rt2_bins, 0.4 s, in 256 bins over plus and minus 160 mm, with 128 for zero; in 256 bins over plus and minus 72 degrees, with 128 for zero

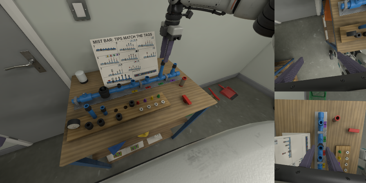R 573 -331 189, 0 0 -100, -100 8 0, 40. L 320 385 189, 0 0 -100, 0 -100 0, 128. Base. Head -18 49. Camera 144 -25 465, 63 -21 -75, -31 -95 0

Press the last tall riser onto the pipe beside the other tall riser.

0 109 181 140 128 128 128 176 128 128 128 128 128 128 0 128 128 128 128 128
